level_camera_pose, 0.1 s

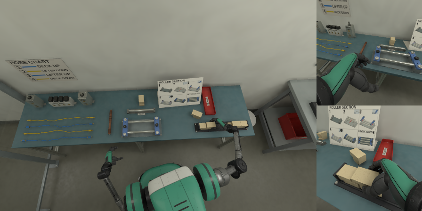R 502 1443 456, -59 81 -5, -10 -2 99, 44, tips 15 15 124, 21 74 125, 4 74 125, -13 73 121, -27 72 109. L -299 1319 186, 52 79 33, 54 -1 -84, 76, tips 15 -1 125, 21 -92 126, 4 -93 125, -12 -93 122, -28 -94 107. Base. Camera 1511, 1 91 41, 100 -1 0
R626861364441581495490498599044t500500500i500500500m500500500r500500500l500500500 L425830297552579533554499416076t500500500i500500500m500500500r500500500l500500500 B500500500

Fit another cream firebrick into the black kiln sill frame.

R625862364441581495490498599030t501527494i500487497m500494498r500496499l500499500
